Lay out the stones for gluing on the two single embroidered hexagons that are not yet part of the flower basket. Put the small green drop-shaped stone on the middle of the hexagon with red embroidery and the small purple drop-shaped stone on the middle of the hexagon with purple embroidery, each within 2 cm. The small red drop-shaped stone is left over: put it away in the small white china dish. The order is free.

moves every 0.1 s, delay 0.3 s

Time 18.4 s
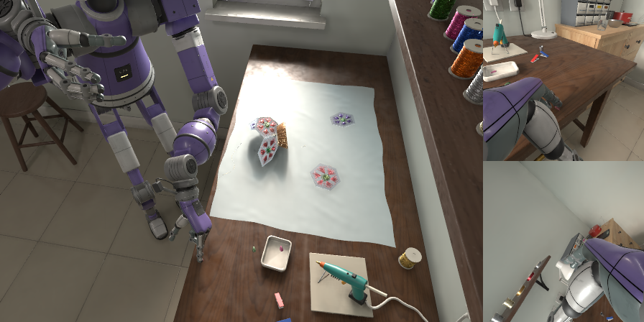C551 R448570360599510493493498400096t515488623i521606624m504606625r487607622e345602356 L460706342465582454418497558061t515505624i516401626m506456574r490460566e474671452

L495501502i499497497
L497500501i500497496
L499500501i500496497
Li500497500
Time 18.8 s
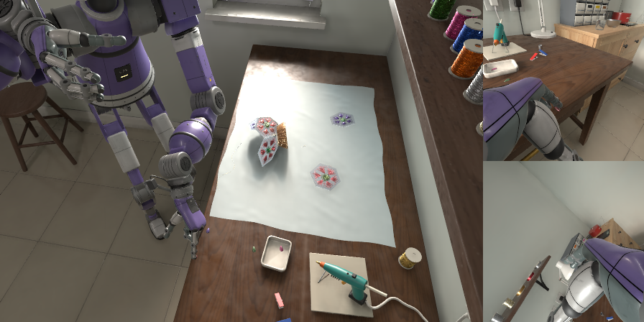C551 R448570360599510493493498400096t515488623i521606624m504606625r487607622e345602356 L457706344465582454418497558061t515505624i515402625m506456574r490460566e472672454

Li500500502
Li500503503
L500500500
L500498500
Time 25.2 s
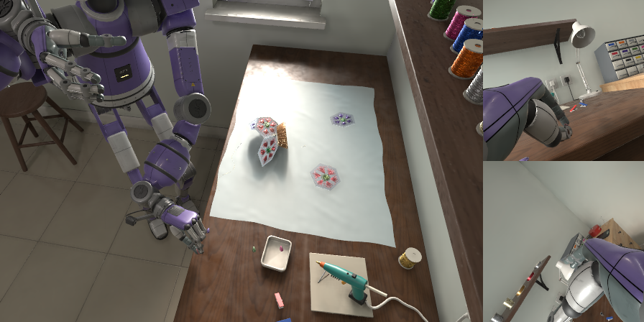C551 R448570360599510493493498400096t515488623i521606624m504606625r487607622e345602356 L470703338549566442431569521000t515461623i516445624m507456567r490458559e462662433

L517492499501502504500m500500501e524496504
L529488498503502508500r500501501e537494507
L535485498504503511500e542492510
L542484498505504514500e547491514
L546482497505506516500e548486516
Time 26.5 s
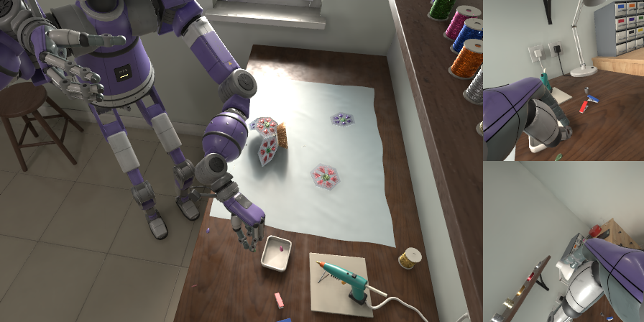C551 R448570360599510493493498400096t515488623i521606624m504606625r487607622e345601356 L510692336501587451412524542000t515462623i516447625m507456568r490459561e500648444

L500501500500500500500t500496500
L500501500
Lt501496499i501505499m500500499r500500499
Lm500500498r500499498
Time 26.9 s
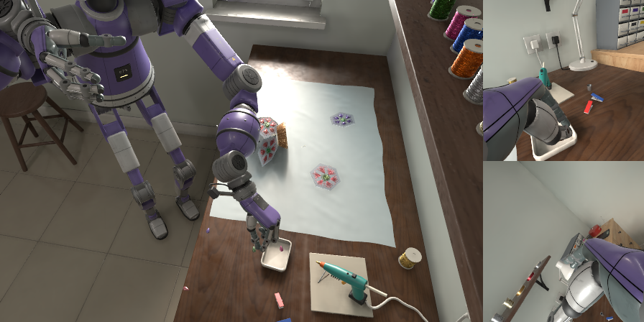C551 R448570360599510493493498400096t515488623i521606624m504606625r487607622e345601356 L512692336497588453412520543000t515461625i517448626m507456574r490460566e501647444

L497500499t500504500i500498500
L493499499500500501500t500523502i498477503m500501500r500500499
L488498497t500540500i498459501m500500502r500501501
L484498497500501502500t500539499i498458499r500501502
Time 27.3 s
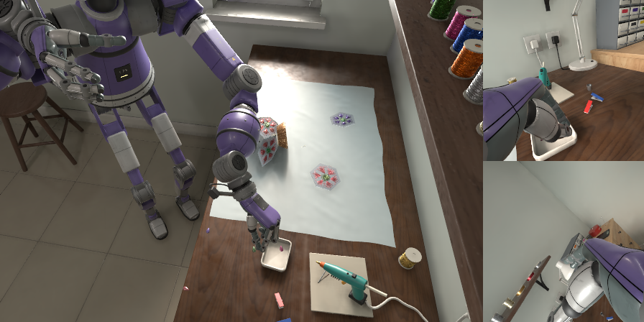C551 R448570360599510493493498400096t515488623i521606624m504606625r487607622e345601356 L512692336497588453412520543000t515460625i517448626m507456573r490459565e501647444

L480499496500502502500i500471497
L478499496500502503500i500485497
L477499495500501503500
L477500495500501503500
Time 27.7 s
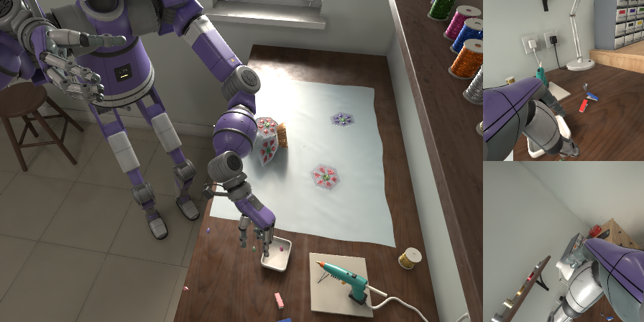C551 R448570360599510493493498400096t515488623i521606624m504606625r487607622e345601356 L507691335495588453412518544050t515499625i515412628m507456574r490460566e499648443

L477500495500502503500e494501494
L477500495500502504500e495500495
L477500495499502504500e494501494
L476502495499502504500
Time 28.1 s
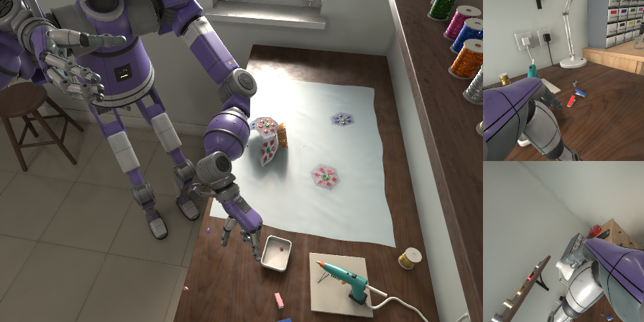C551 R448570360599510493493498400096t515488623i521606624m504606625r487607622e345602356 L497691333490588453412515546059t515505624i515406627m507456574r490460566e496649441

L478502495500502504500
L478502495500502504500
L478503495500502504500
L477504496500502504500
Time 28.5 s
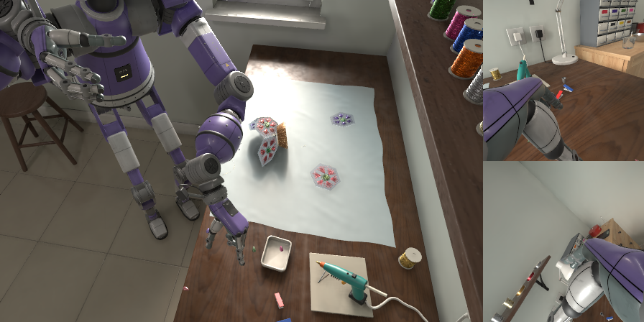C551 R448570360599510493493498400096t515488623i521606624m504606625r487607622e345602356 L488692331484586452413510548059t515505624i515406627m507456574r490460566e493650439

L477505495500502504500
L478505496500502504500
L478505495500502504500
L477505495499502504500e490501494
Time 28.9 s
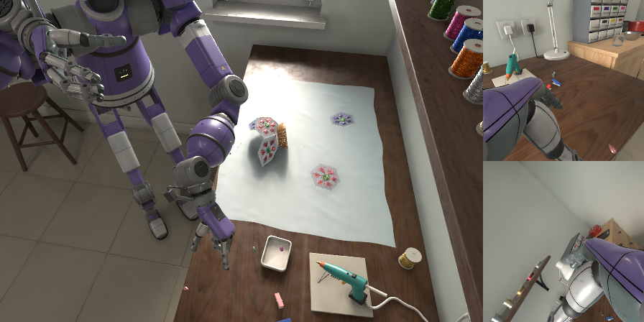C551 R448570360599510493493498400096t515488623i521606624m504606625r487607622e345602356 L478693329478585453414505551059t515505624i515406627m507456574r490460566e489652437

L478506495499501503500e490501494
L478507496500501503500
L479507496500502503500
L480506496500502503500
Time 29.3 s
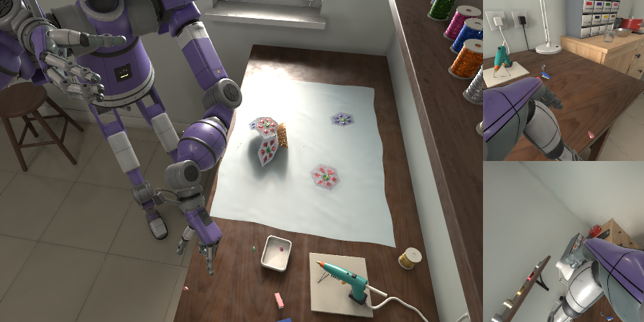C551 R448570360599510493493498400096t515488623i521606624m504606625r487607622e345601356 L469695327472584453415501553059t515505624i515406627m507456574r490460566e484652434

L484506497500501502500
L485505497
L490504498500500501500
L492503498
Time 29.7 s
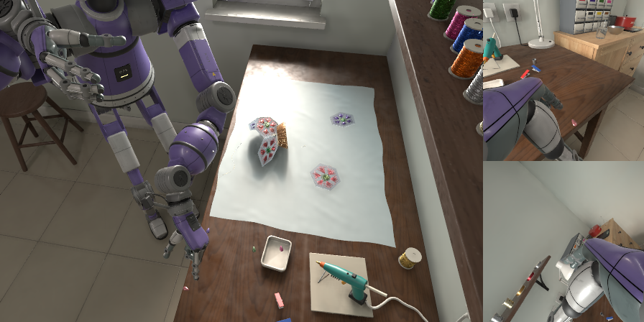C551 R448570360599510493493498400096t515488623i521606624m504606625r487607622e345602356 L460697325467582454416498555059t515505624i515406627m507456574r490460566e480654432

L496502499
hold
hold
hold
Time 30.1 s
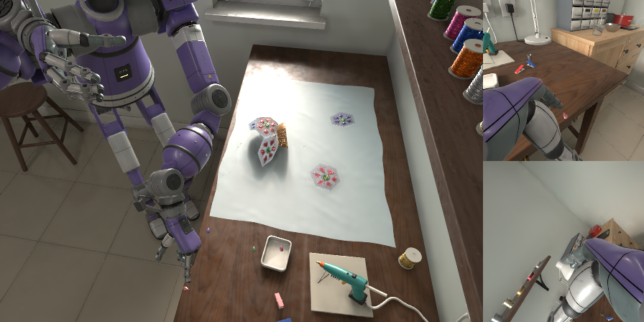C551 R448570360599510493493498400096t515488623i521606624m504606625r487607622e345602356 L456699324466582454417497555059t515505624i515406627m507456574r490460566e477654431

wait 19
L499503498500501500500e501497498
L497506497e500495495
L496508495500501500500e499493495
L496510496500501501500e497495495
L497509497499502501500e498496496
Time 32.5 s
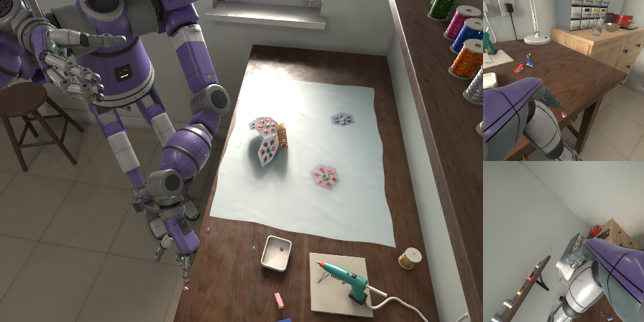C551 R448570360599510493493498400096t515488623i521606624m504606625r487607622e345602356 L456700324466582454417497555059t515505624i515406627m507456574r490460566e477654431

L499508498e499497497
L500506499e501497497
L500504499e501497497
L500502500
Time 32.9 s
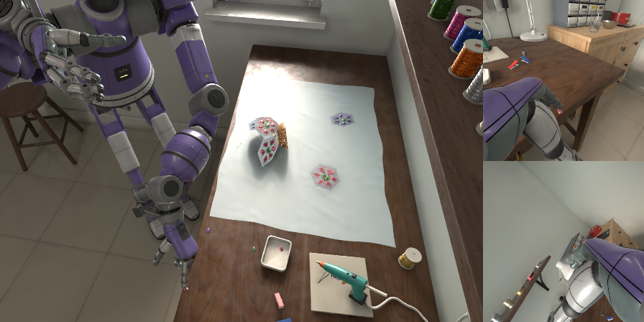C551 R448570360599510493493498400096t515488623i521606624m504606625r487607622e345601356 L454703323465582454418496557059t515505624i515406627m507456574r490460566e476652429

hold
hold
hold
hold
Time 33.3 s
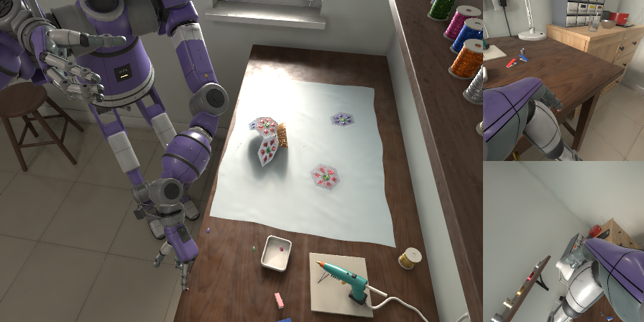C551 R448570360599510493493498400096t515488623i521606624m504606625r487607622e345601356 L454705322464581454418496557059t515505624i515406627m507456574r490460566e476651428

L500501500
hold
L500501500
Li500495498
Li500494497
L502501501i500493497
L504501504i500493496
L507500507i499492495
L509500511i499493495
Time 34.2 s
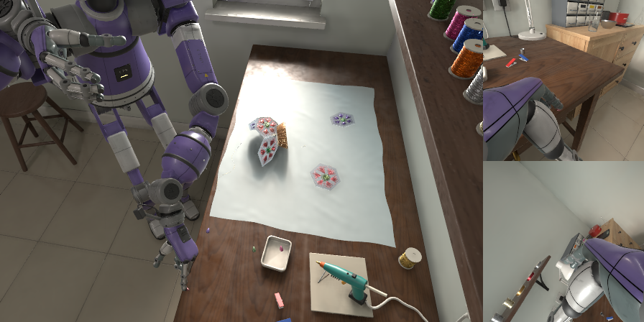C551 R448570360599510493493498400096t515488623i521606624m504606625r487607622e345601356 L454705322464581454418497557060t515505624i515405627m507456574r490460566e476651428

L510500516i499497499
L511501521i500503502
L511501524i500505503
L509500526
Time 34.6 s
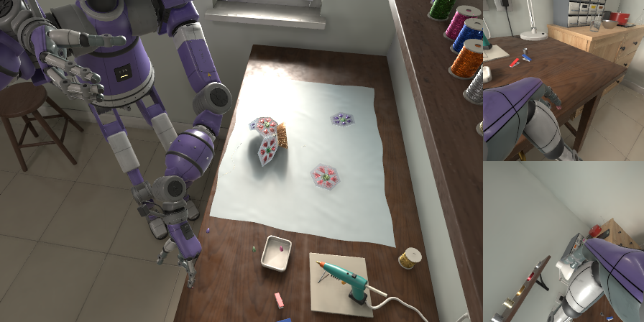C551 R448570360599510493493498400096t515488623i521606624m504606625r487607622e345601356 L457705326465581454418497557064t515505624i515396622m507456574r490460566e481653432

L506501527i500502501
L505501527
L503501526
L500500521
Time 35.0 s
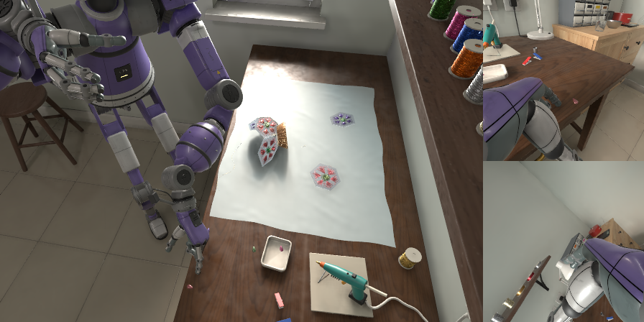C551 R448570360599510493493498400096t515488623i521606624m504606625r487607622e345602356 L461706335465581454418497557062t515505624i514400625m507456574r490460566e487655440

L497501518
L495501514
L494501510
L494501507
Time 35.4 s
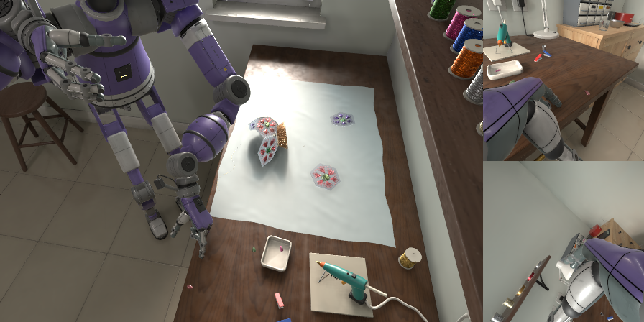C551 R448570360599510493493498400096t515488623i521606624m504606625r487607622e345602356 L462706346464581454418497557061t515505624i515401625m507456574r490460566e493658450

L495501505
L496501503
Li500501501
hold
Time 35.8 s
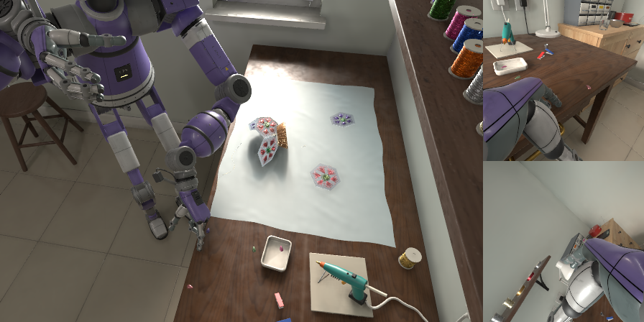C551 R448570360599510493493498400096t515488623i521606624m504606625r487607622e345601356 L459706350464581454418497557061t515505624i515401625m507456574r490460566e493660452

L499501500
Li500502500
hold
L500499500i500503500
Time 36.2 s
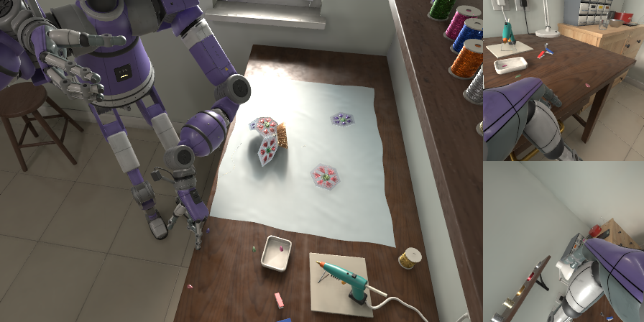C551 R448570360599510493493498400096t515488623i521606624m504606625r487607622e345601356 L459706350465581454418497557062t515505624i515400626m507456574r490460566e493660452

L500497500
L501495500t500495500i500506500
L501492500i500505500
L502491501i500505500
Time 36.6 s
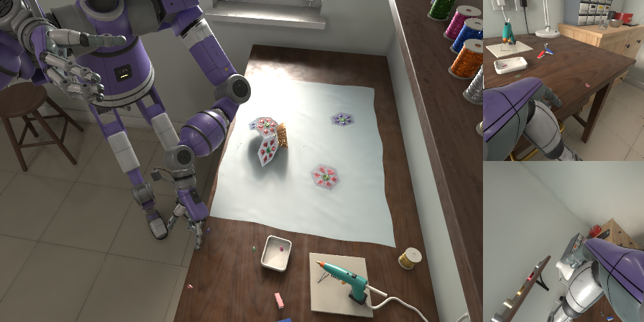C551 R448570360599510493493498400096t515488623i521606624m504606625r487607622e345602356 L459706351464581454418497557061t515505624i515402625m507456574r490460566e493660452

L504490501t500498500i500501500
L504491502t500491501i500510501m500500499r500499499
L505493502t500498500i500501500m499500500r500499500
L504496502t500494500i500506500
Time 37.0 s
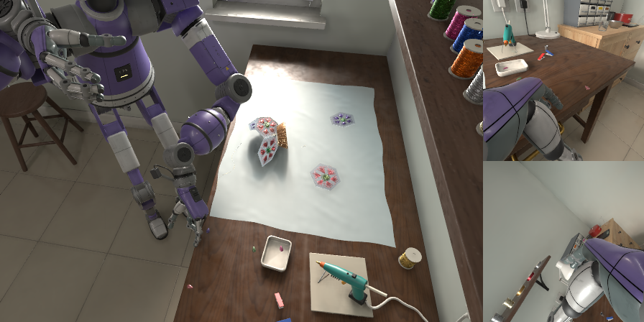C551 R448570360599510493493498400096t515488623i521606624m504606625r487607622e345601356 L459703351464581454418496557053t515500624i515408625m507456574r490460566e495659453

L502498501t500502499i500496499m500500501
hold
Lr500501500
Lt500501500
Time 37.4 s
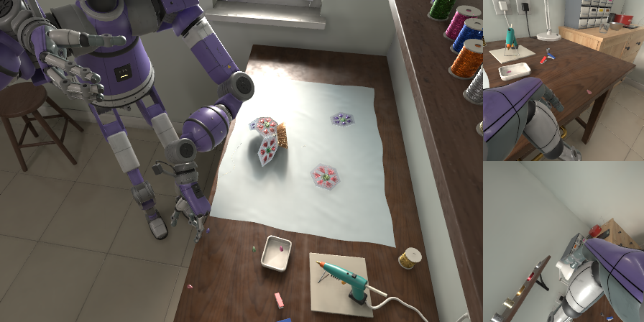C551 R448570360599510493493498400096t515488623i521606624m504606625r487607622e345601356 L461700352464581454418496557045t515495625i515413626m506456574r490459566e496658453

L500499495t500504500i500496500
L499497488t500508500i500492500
L498495479
L496495471e490491474
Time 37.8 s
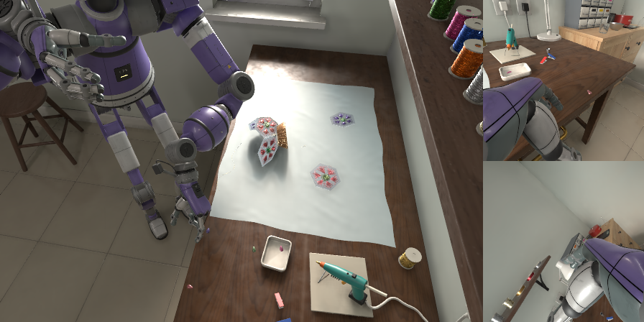C551 R448570360599510493493498400096t515488623i521606624m504606625r487607622e345601356 L461700351464581454418496557050t515498624i515409625m506456575r490460566e496658453

L495497466501500499500
L496499464
L496500465
L497502471
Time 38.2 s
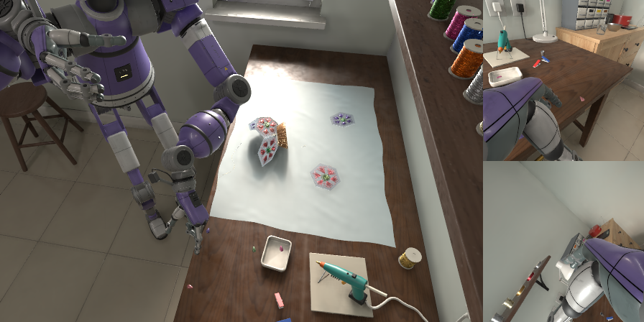C551 R448570360599510493493498400096t515488623i521606624m504606625r487607622e345602356 L459699340465582455418496557061t515505624i515402625m506456575r490460566e491655443

L498503479
L499503484
L499502490
hold
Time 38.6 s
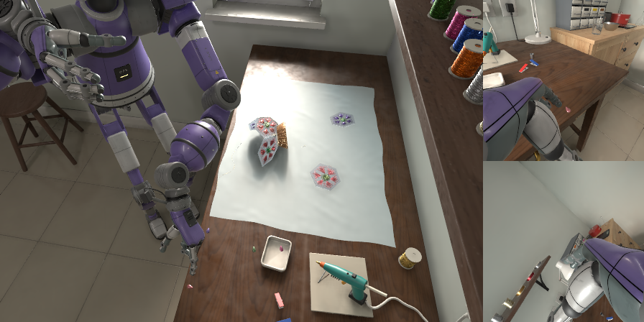C551 R448570360599510493493498400096t515488623i521606624m504606625r487607622e346601356 L458699328465582455418496558061t515505624i515402625m506456575r490460566e484652434

hold
hold
hold
L498503499
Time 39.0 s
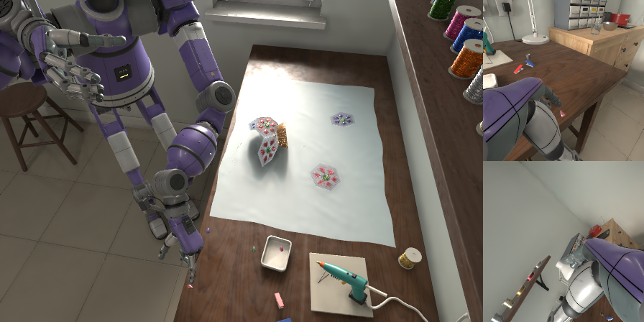C551 R448570360599510493493498400096t515488623i521606624m504606625r487607622e345602356 L458700325465582455418497557061t515505624i515402625m506456575r490460566e481652432

L496506498
L495509497
L496511497
L497510498
L498508499
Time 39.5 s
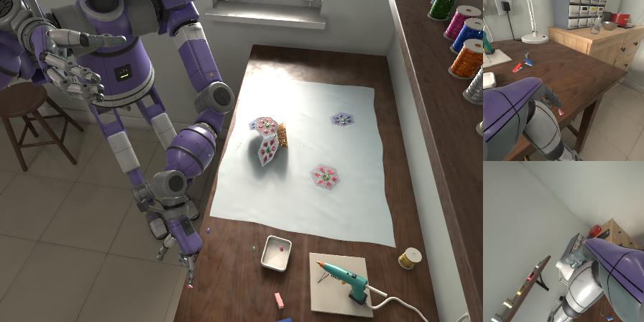C551 R448570360599510493493498400096t515488623i521606624m504606625r487607622e345602356 L456702325465582455418497557061t515505624i515402625m506456575r490460566e479652431

L500506499
L500504499
L500503500
L499502501500500501500
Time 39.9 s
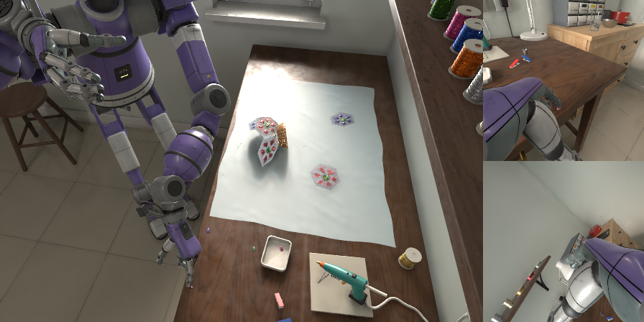C551 R448570360599510493493498400096t515488623i521606624m504606625r487607622e345602356 L456705324465582455418497557061t515505624i515401625m506456575r490460566e477653430

hold
L500502500
Li499502501
hold
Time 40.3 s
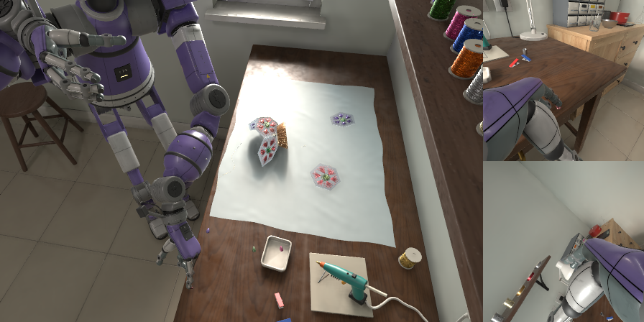C551 R448570360599510493493498400096t515488623i521606624m504606625r487607622e345602356 L455706324465582454418497557062t515505624i516400625m506456575r490460566e477653431

hold
L501501503i498503500
L502501505
L503501508
L504501511
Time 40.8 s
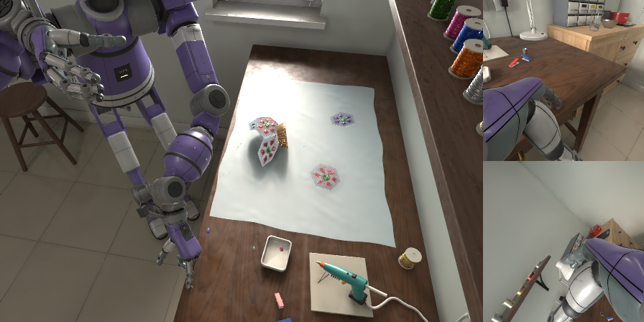C551 R448570360599510493493498400096t515488623i521606624m504606625r487607622e345602356 L455706324465582454418497558062t515505624i516401626m506456575r490460566e477653431

L506501515
L508501518
L508501522i499500500
L509501525
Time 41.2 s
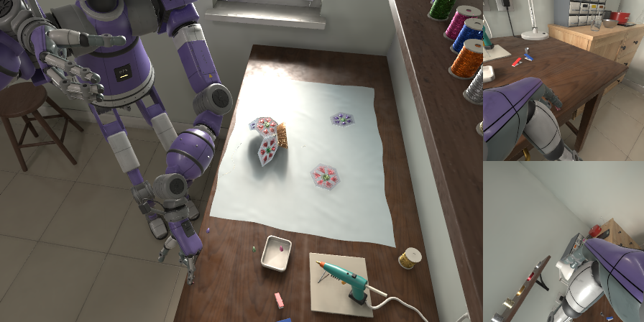C551 R448570360599510493493498400096t515488623i521606624m504606625r487607622e345602356 L456706327465582454418497558061t515505624i515402625m506456575r490460566e479655433

L508501527
L507501527
L505501524
L503501521
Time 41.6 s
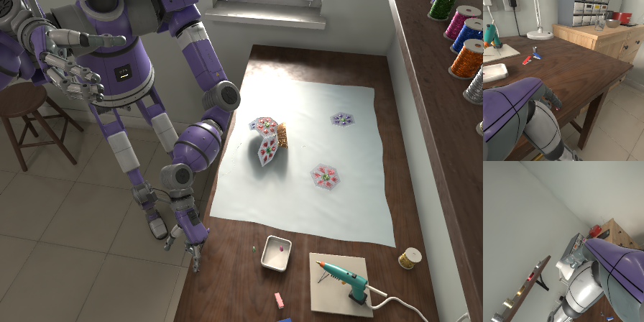C551 R448570360599510493493498400096t515488623i521606624m504606625r487607622e345602356 L460706337465582454418497557061t515505624i515402625m506456575r490460566e487659443

L500501517
L498501514i500500501
L498501510
L497501507
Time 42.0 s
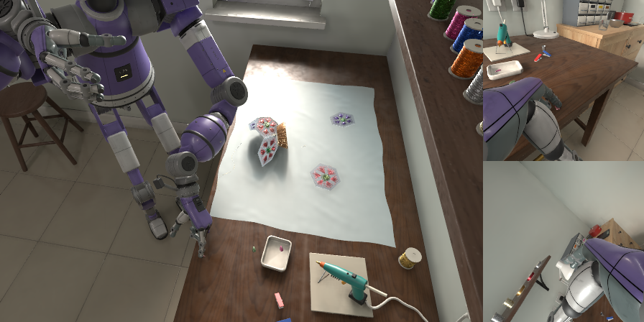C551 R448570360599510493493498400096t515488623i521606624m504606625r487607622e345602356 L462706346465582454418497557061t515505624i515402625m506456575r490460566e491661451

L497501505
L497501503
Li499502500
hold
